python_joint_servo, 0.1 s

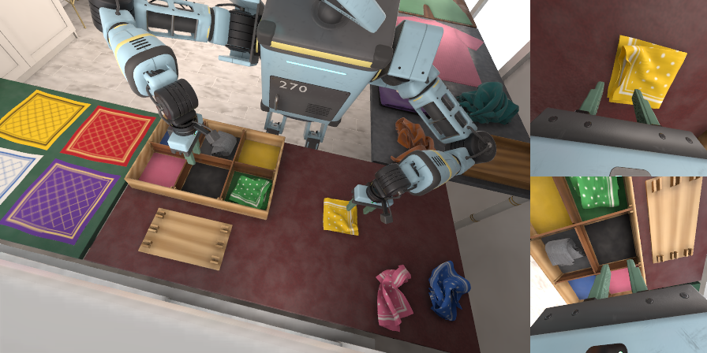R joints 144 59 -122 121 101 -78 -33, 419 -289 203, 1 1 -100, 100 -1 1, 30. L joints 68 59 -62 124 67 -90 -117, 381 266 46, 0 -4 -100, 7 -100 4, 50. Torso joints 444. Base. Camera 785 -43 793, -51 -4 -86, -22 97 9
right.servo_j([2.508, 1.037, -2.129, 2.110, 1.766, -1.355, -0.583])
right.gripper.move(0.030)
left.servo_j([1.183, 1.036, -1.085, 2.172, 1.169, -1.572, -2.041])
left.gripper.move(0.050)
torso.move(0.444)
base.move(0.000, 0.000, 0.000)

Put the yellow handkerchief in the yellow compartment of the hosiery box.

left.servo_j([1.151, 1.024, -1.107, 2.149, 1.122, -1.538, -2.048])
